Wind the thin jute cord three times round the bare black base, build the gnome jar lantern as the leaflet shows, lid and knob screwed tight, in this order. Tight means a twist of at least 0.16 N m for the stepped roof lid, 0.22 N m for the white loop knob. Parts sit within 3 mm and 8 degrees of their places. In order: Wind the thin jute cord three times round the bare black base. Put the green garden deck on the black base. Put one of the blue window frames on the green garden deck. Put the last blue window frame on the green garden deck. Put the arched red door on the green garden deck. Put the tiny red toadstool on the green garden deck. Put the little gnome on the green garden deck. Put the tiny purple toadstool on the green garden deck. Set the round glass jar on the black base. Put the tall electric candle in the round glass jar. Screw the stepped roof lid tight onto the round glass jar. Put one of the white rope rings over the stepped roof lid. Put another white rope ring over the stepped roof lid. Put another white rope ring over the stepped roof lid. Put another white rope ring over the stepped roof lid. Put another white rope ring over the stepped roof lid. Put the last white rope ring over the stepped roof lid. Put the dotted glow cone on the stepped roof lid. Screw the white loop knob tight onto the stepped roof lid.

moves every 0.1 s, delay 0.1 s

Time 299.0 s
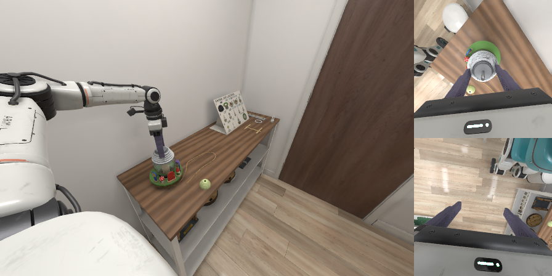C532 R594555220500600500424500565128e606513151 L446601382500600500474500597074e404520321 E540532

hold
hold
hold
L500494500
L500484500
L500474500
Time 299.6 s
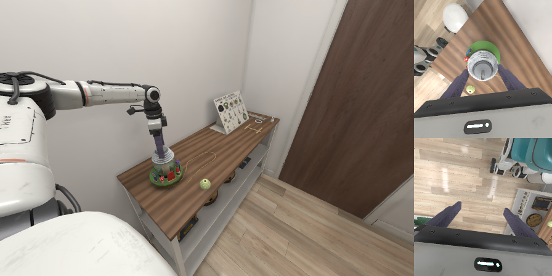C532 R594555220500600500424500565128e606513151 L446599382500600500474500597088e404520321 E540532

L500468500
L500468500
L500471500
L500476500500500500496
L500481500
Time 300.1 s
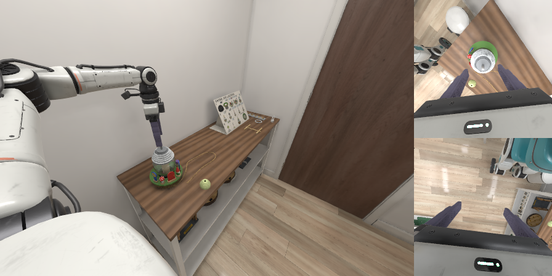C532 R594555220500600500424500565128e606513151 L446583382501600500474500597088e405515320 E540532

L500488500
L500495500
hold
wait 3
B501500500
B505500500
